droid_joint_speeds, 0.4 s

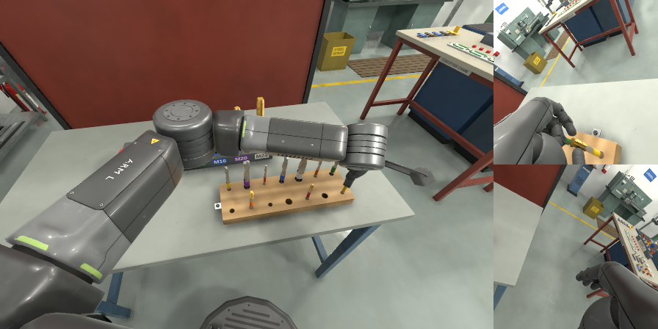R joints -39 87 91 103 92 -102 10, 327 -509 354, 0 0 -100, 100 0 0, 96, tips 15 -12 123, 21 106 124, 4 106 125, -13 107 122, -28 104 102. L joints 88 -5 -91 84 49 -73 70, 467 -197 99, 5 -2 -100, -90 43 -5, 9, tips 18 -29 106, 18 -63 108, 7 -43 75, -10 -40 65, -21 -39 59. Torso joints 290. Base. Head 11 46. Camera 91 11 529, 65 13 -75, 18 -98 -1

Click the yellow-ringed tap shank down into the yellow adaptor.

[0.00, 0.00, 0.00, 0.00, 0.00, 0.00, 0.00, 0.00, 0.000, 0.000, 0.000, 0.000, 0.000, 0.000, 0.000, 0.000, 0.000, 0.000, 0.000, 0.000, 0.000, 0.000, 0.000, -0.02, 0.00, -0.01, -0.01, -0.02, 0.01, 0.00, 0.99, 0.000, -0.003, 0.000, 0.001, 0.013, 0.001, 0.000, 0.000, 0.000, 0.000, 0.000, 0.000, 0.000, 0.000, 0.000, 0.000, 0.000, 0.000, 0.000, 0.00, 0.00]
